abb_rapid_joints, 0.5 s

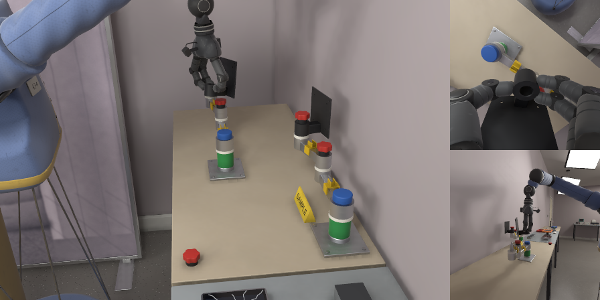R joints 124 17 -108 113 -70 22 71, 662 45 237, 8 1 -100, -42 91 -3, 32, tips 0 -28 158, 15 27 160, -15 26 160. Torso joints 652. Base. Camera 447 -1354 712, 16 88 -44, 98 -19 -3
MoveAbsJ [123.7,17.1,-108.5,113.0,-70.0,21.5,70.7], vmax, fine, tool0;
g_MoveTo 31.7;
Set_thumb [0.0,-27.7,158.2];
Set_index [15.2,27.3,160.2];
Set_middle [-15.2,25.6,160.0];
Set_torso [651.7];
Set_base [0.0,0.0,0.0];

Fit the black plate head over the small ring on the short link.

MoveAbsJ [126.0,5.9,-106.8,103.1,-69.1,25.4,90.3], vmax, fine, tool0;
g_MoveTo 16.5;
Set_thumb [0.0,-15.1,152.2];
Set_index [15.2,14.8,155.2];
Set_middle [-15.2,15.1,155.0];
